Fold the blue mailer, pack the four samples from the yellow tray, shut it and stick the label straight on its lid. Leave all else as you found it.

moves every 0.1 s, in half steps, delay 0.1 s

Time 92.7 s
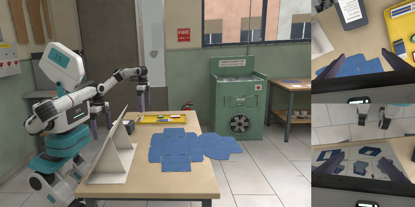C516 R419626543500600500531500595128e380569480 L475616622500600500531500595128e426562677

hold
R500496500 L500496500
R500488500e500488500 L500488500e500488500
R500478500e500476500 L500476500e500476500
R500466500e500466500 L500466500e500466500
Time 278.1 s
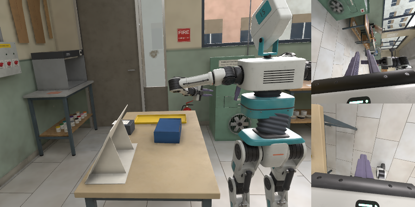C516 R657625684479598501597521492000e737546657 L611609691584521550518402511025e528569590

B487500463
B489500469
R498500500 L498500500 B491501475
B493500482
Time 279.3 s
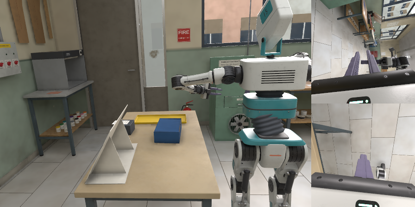C516 R673625684480598504595521479000e750546643 L629609697590521538519402508025e534569609

B542500500
B547500499
B552500499
B557500499
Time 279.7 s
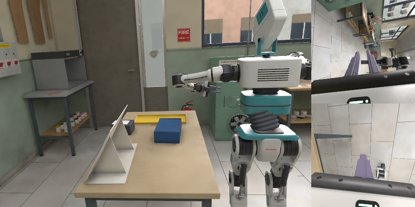C516 R676625703480598504595521478000e753546660 L631609716590521537520402508025e536569627

B561500499
B565500499
B567500499
B569500498
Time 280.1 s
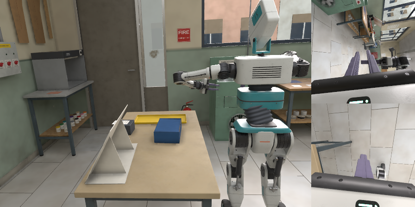C516 R680625730480598504595521478000e757546686 L635609744590521537520402508025e540569653

B571500498
B572500499
B572500499
R498500500 B571500498
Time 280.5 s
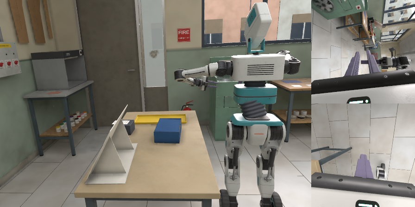C516 R685625761480598504595521478000e761546716 L640609775591521537520402508025e544569685

B570499498
B568499499
B565500499
B562500499
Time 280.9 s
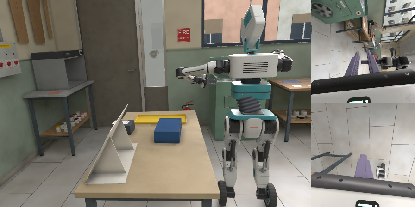C516 R690625791480598504595521477000e766546746 L645609805591521536520402508025e549569716

B558500499
B553500499
B548500499
B542500499
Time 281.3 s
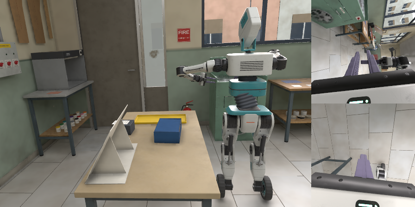C516 R694625816480598504595521477000e770546772 L649609830591521536520402508025e553569741

B536500499
B530500499
B523500500
B516500500
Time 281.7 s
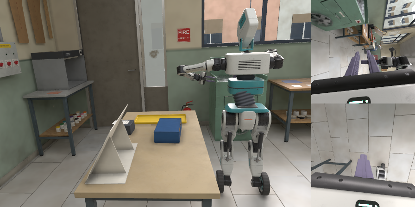C516 R696625831480598504595521477000e772546787 L652609845591521536520402508025e555569758

B509500500
B504500501
B504500505
B509500511
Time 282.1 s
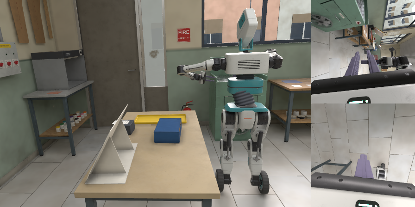C516 R696625834480598504595521477000e773546792 L652609848591521536520402508025e556569763

B515500519
B521501526
L498502500500498500500 B526501533
B531501540
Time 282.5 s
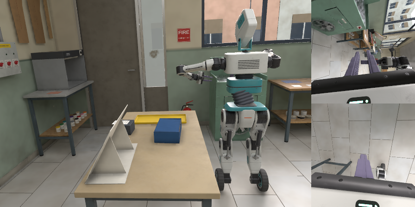C516 R690625841480598503596521483000e770546803 L644609853588521542519402509025e554569761

B536501546
B541502551
B545503556
R498500500 B548503562
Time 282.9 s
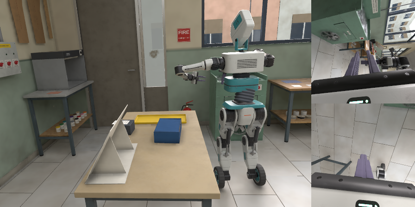C516 R673625857479598500598521497000e758546828 L626609861581521555518402512025e550568758

R496500500 L498500500 B551503567
B555503571
L498500500 B558504574
B560504577
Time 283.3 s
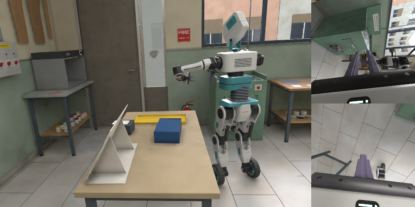C516 R645625874480598496596521517000e735546863 L599609869568521570515402515025e546568752

B562505579
B564505581
B565505583
B565505584
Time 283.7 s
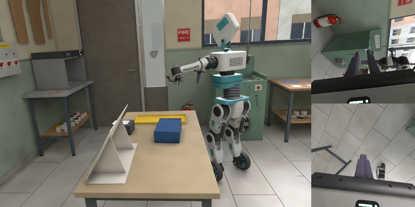C516 R608625887481598491589521540000e699546897 L565609871549521585511402518025e542568745

B565505584
B565505583
B564505582
B563505581
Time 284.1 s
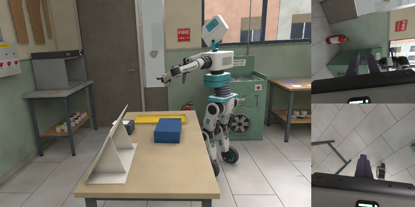C516 R568625890484598487576520561000e654546924 L530609864526521594506402520025e540568736

B561504578
B559504575
B556504572
B553504568
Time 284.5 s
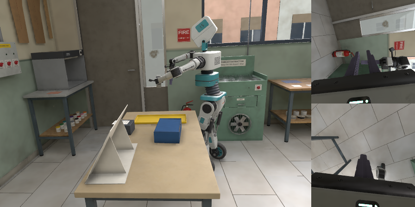C516 R531625885488598483560520578000e606546937 L501609850503521598501402521025e540568728

B549503564
B545502559
B542502553
B538502547
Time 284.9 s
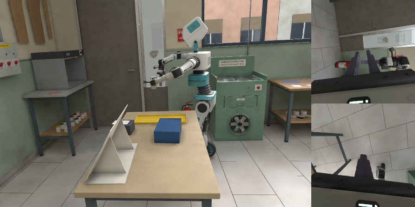C516 R506625875491598482546520587000e565546939 L482609835486521597497402521025e542568721

L500500502 B533501542
R502500500 B527501536
B522500529
B517500521
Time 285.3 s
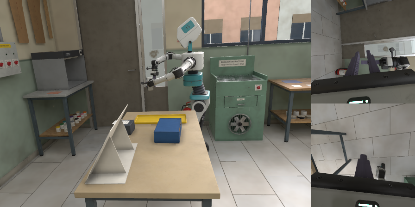C516 R487625864494598481533520592000e539546936 L469609821473521594494402520025e544568717

R500500502 B511500514
L500500502 B506500508
R502498502 B505500503
B513500500
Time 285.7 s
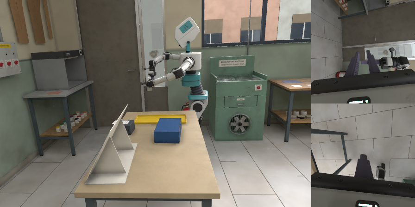C516 R482625861494598480530520593000e529546934 L465609817470521593493402520025e544569715

B527500499
B542500500
B552500500
B558500500
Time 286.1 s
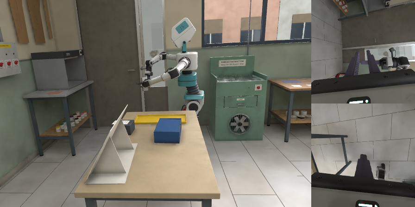C516 R472625863494598480529521593000e519546937 L455609820469521593494402520025e534569718

B560500500
B558500501
B552500501
B543500500
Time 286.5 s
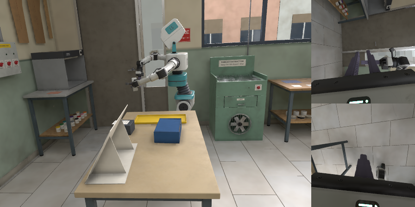C516 R444625869494598480529521593000e494546942 L427609826469521593493402520025e509569723

B531500500
B516500500
hold
hold
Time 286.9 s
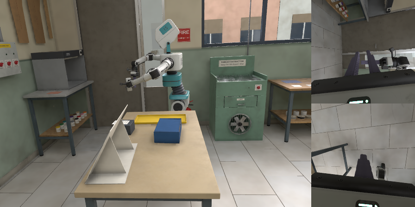C516 R432625872495598480530521593000e479546945 L415610828470521593493402520025e495569726

hold
hold
hold
hold
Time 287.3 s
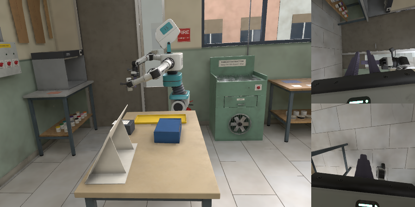C516 R433625871494598480529521593000e480546945 L416609828469521593493402520025e496569726

hold
B503500502
B511500509
B523500520
B536501530
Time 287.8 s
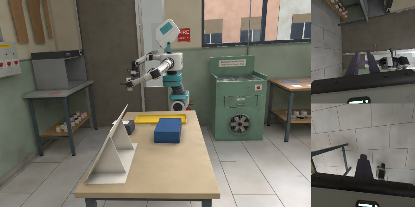C516 R432625871494598480528521594000e477546945 L415609827468521592494402520025e495569726

B546502538
R498502498 L498502498 B554502544
B560502549
B563503553
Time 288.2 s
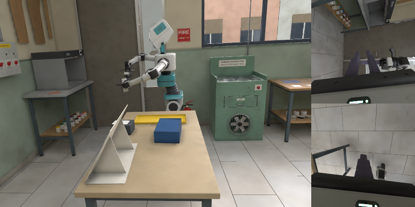C516 R412625860496598480518521596000e449546939 L400609815458521588491402519025e491569724

B564504554
R500500498 B562503552
B558503549
B552502544
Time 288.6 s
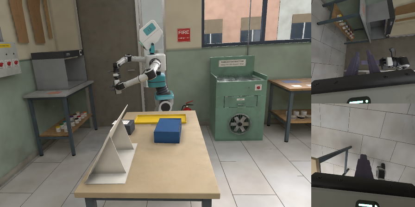C516 R388625844500598480504520598000e409546925 L383609798446521582488402518025e485568719

B544502537
B534501528
B522501518
R502498502 L502498502 B510500508
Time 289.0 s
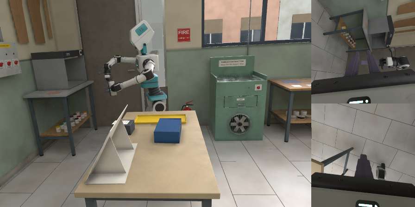C516 R367625826503598480491520598000e382546912 L369609779436521574486402516025e481568716

hold
L502498502
hold
hold
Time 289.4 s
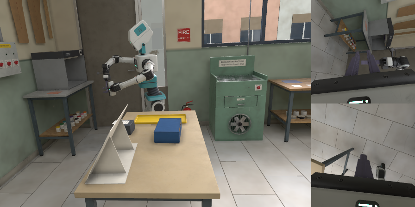C516 R366625824503598480490520597000e379546910 L367609777435521573486402516025e481569715

hold
hold
L484500470503484504500
L466502433505468509500
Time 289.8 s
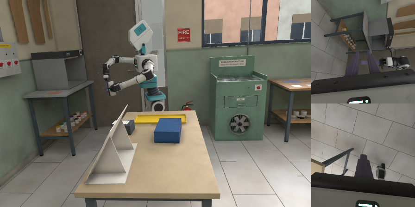C516 R366625824502598480490521597000e379546910 L367609777434520572486402515025e481569715

L452504401508454513500
L444502382510444515500
L451506375508442515500
L461506372506442515500
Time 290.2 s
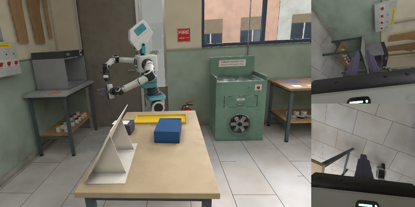C516 R366625824502598480490521597000e379546910 L356609755411509545492400505025e484571716

L476504366504442513500
L493502358503440512500e530548518
L510500354501440512500
L520500351501440512500
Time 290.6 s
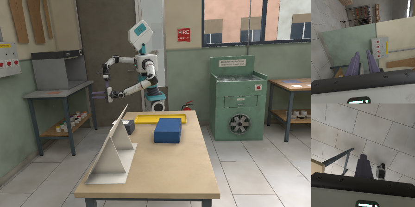C516 R366625824503598480490521597000e379546910 L353610726400499504501400501025e489580719

L534500355501440510500e520536517
L547498361499440506500
L562498369500440502500
L578498377502442500500
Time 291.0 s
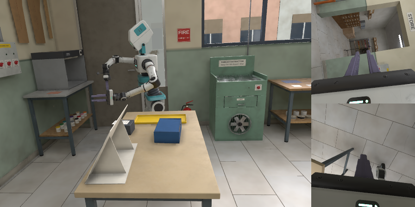C516 R366625824503598480490521597000e379546910 L361610696408494462505400503025e493587722

L585498381502442500500
L588496388500444500500
L597498401500444500500
L603498416502446500500
